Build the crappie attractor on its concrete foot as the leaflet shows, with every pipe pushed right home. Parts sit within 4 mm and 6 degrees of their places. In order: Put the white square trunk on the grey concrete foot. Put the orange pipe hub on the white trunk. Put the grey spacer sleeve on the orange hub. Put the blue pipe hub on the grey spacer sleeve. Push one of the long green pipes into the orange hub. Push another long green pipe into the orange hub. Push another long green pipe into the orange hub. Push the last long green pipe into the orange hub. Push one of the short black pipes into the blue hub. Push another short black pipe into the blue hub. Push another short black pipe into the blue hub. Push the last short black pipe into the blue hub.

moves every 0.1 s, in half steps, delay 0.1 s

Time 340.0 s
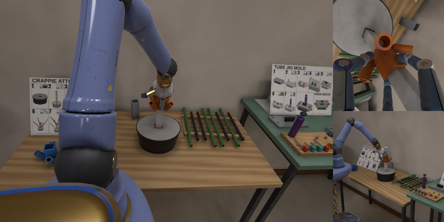C532 R500612447495581559493441580053t500457647i527513647m472513647e470504362

R500586497
R502574499
R500560500
R500550500
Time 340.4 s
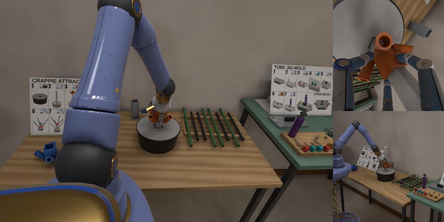C532 R500628447495581559492441581053t500457647i527513647m472513647e473511370

R500538500
R500526500
R499518498
R499512498
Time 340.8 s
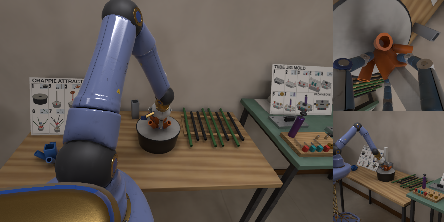C532 R500635447495581559492441580053t500457647i527513647m472513647e473517376

R500506500
hold
hold
R500504500i499501500m501501500
Ri499500500m500500501
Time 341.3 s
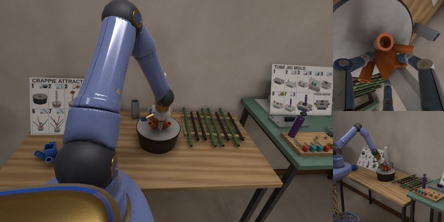C532 R500636447495580559492441580054t500457647i527514647m472514647e473518376

Rt500499500i501500500m499500500
Rt500498500i501500500m499500500
Rt500497500i501501500m499501499
Rt500496500i502502500m498502500
Rt500495500i507506500m493505500
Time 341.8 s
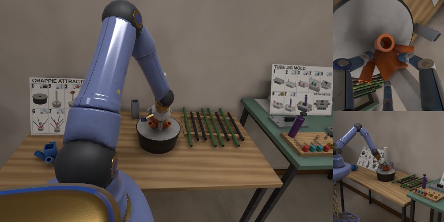C532 R500636447495581559492441580058t500455647i530515647m470515647e473518377

Rt500498500i508506500m492506500
Rt500501500i506505499m494505499
R501494494t500504500
R502480483t500505499m499502499
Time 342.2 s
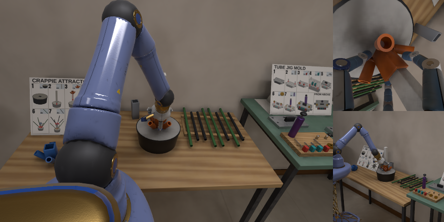C532 R500636447495581559492441580072t500453647i537521647m463520647e473518377

R503460468t500504500
R502438450t500502500
R494432441498500501500
R478444436495500504500
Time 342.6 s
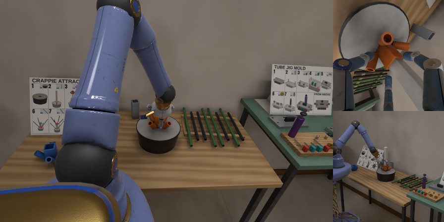C532 R500625437495581559492441580070t500457647i537521646m462521646e472507366

R454466444493500508500
R425482459490498510500
R405494485490496510500
R397500524494492505500
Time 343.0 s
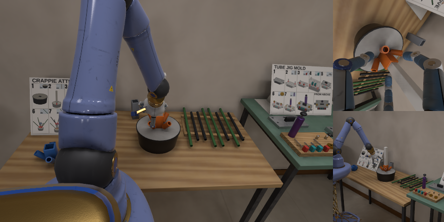C532 R486620429490583555495445583070t500457647i537521646m462522646e468500356

R402502564497488500500
R416504594501486494500
R432506611505488491500
R445508621507490489500
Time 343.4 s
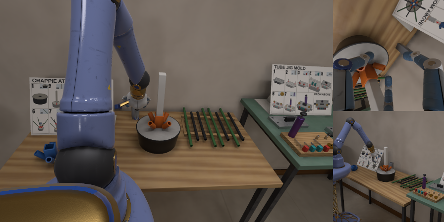C532 R470621443487584553487446583070t500457647i537521646m462522646e463503360

R457510627509492488500
R469512633510494490500
R482514636511494494500
R495518633511490501500
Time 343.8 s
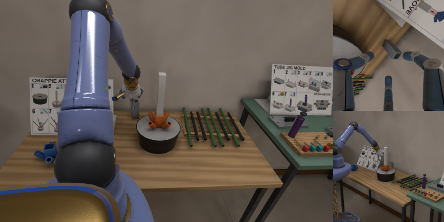C532 R461624473490582557478443579070t500457647i537521646m462522646e454519377

R506522628512488509500e517594568
R514526609511488511500
R514528580509490511500
R513530546506494508500
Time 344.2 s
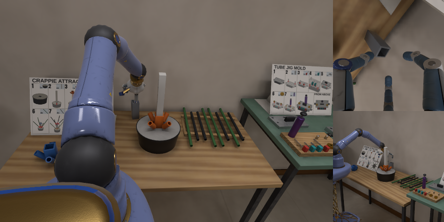C532 R462630495480578560476437574070t500457647i537521646m462522646e458538390

R508526519
hold
R501504502
hold
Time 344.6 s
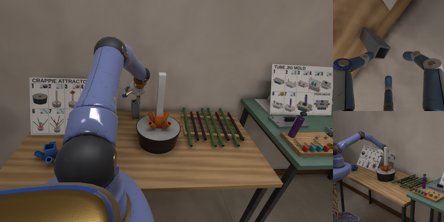C532 R463633497479577561476436573070t500457647i537521646m462522646e460543392

hold
R501516502
R501536502
R501554502
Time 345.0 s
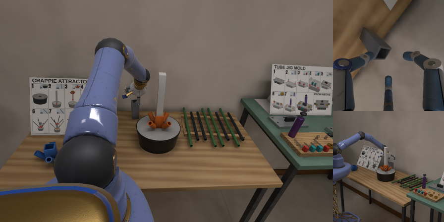C532 R463637498479576561476436573070t500457647i537521646m462522646e461545392

R500560500501500502500
R500558500
R503548500
R500534500
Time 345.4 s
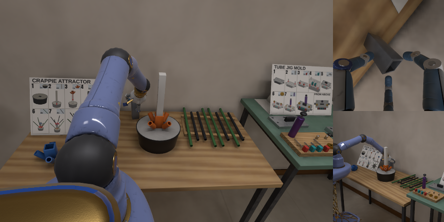C532 R463647498478576561476435572070t500457647i537521646m462522646e464551394

R500520500
Re496508501
hold
R499500498
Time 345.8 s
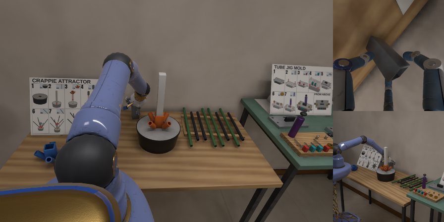C532 R463651498478576561476435572070t500457647i537521646m462522646e464555395

hold
Ri491495500m508495500
Ri490494500m510494500
Ri490494500m510494500
hold
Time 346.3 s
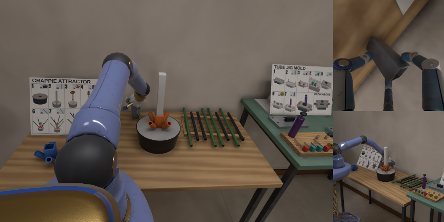C532 R463651498478576561476435572060t500457647i530517646m469518647e464555395

Ri494497500m504498500
Ri492496500m505498500
Ri490496499m508497499
Ri488496498m510496499
Ri488496496m512496497
Ri488497496m513496496
Ri489498496m513497496
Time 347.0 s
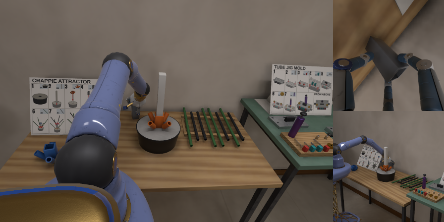C532 R463651498478576561476435572054t500457647i527515648m472515648e464554395

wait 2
R500482500
R499460498
R492434486501510504500
R482418471501524512500
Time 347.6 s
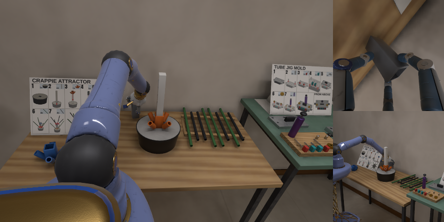C532 R463646498478576561477435572054t500457647i528514647m473514647e463548394

R476408453502536522500e488392456
R472406438501544530500e490388445
R476400427497546535500e495386432
R484400424494542541500
